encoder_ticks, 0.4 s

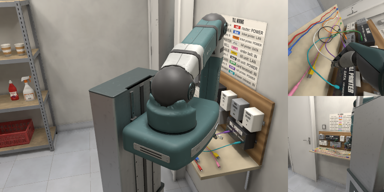R joints -93 65 118 -48 -40, 41 481 981, 37 26 -89, -57 82 0, 0, tips 13 43 125, 17 52 126, 7 45 65. Torso joints 936. Base. Camera 341 -522 1664, -53 74 -41, 82 57 -3
984,2788,3390,1505,1589,0,13,43,125,17,52,126,7,45,65,936,0,0,2048

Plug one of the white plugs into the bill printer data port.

983,2812,3363,1523,1634,0,16,53,123,19,42,123,7,45,65,936,0,0,2048
